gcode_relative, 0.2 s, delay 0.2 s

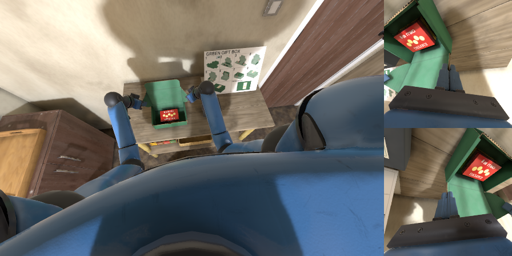R 561 -130 967, 48 27 -83, -49 87 1, 2. L 598 147 967, 40 -37 -84, 67 74 0, 6. Base. Head -16 67. Camera 85 -15 1635, 38 -11 -92, -28 -96 0

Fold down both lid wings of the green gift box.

T1 G91 G1 X-0.9 Y16.1 Z0.0 A-0.4 B0.3 C-15.5 S0.0
T2 G91 G1 X-5.1 Y-14.2 Z0.1 A0.2 B0.1 C14.2 S0.0
